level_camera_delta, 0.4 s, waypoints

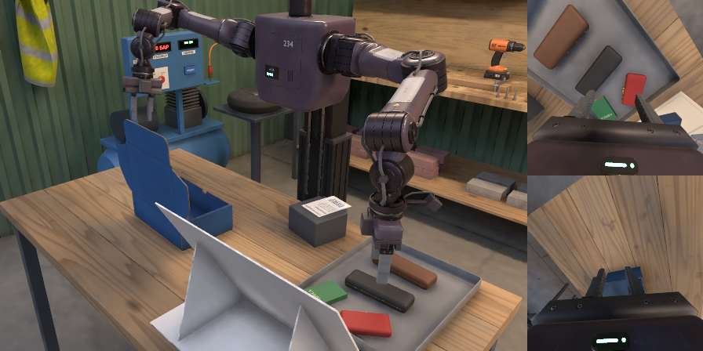R -379 425 1381, -7 98 -21, 87 16 46, 35. L 238 548 772, 0 100 0, -9 0 -100, 74. Base. Camera 666, 0 41 91, 100 -1 0

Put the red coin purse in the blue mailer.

R498501504500500500500 L498498503500500500500 B506517492
